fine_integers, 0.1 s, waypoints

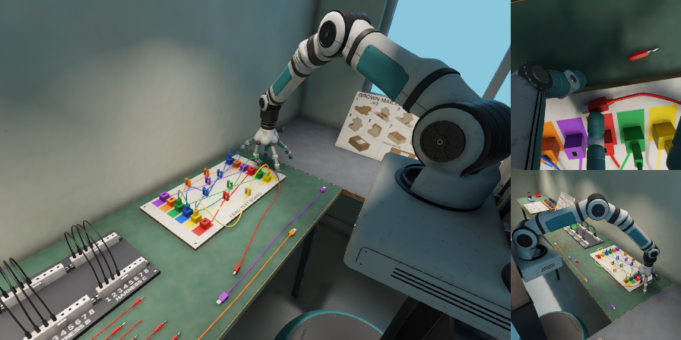R 606 -340 804, 0 2 -100, -35 94 2, 95, tips 0 -28 146, 111 -36 129, 69 94 130, -13 18 146, -110 -36 130. Base. Camera 162 532 1367, 41 -74 -54, -85 -52 7
60621,-33962,80365,-5494,30866,304,9546,0,-2832,14630,11118,-3646,12944,6903,9430,12954,-1288,1784,14642,-11045,-3605,13000,0,0,0

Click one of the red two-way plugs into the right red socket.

60452,-32911,80410,-5495,30855,326,9409,0,-2839,14629,11264,-3665,12895,6854,9435,12994,-1286,1770,14644,-11148,-3631,12901,-13,28,0
